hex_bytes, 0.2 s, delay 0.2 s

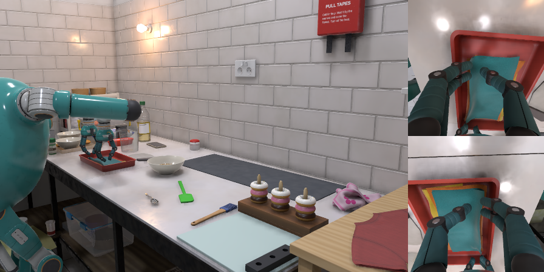R -491 426 1703, -1 100 1, -76 0 -65, 15, tips 0 -17 145, 12 15 146, -12 15 146. L -618 429 1862, -1 100 1, 76 0 65, 14, tips 0 16 146, 12 -14 147, -12 -15 147. Base. Camera 1246, 0 19 98, 100 2 0

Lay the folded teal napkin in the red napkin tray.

8057DB788800800800E1C80080080080080080080080080080482978B800800800E3F800800800800800800800800800800800800
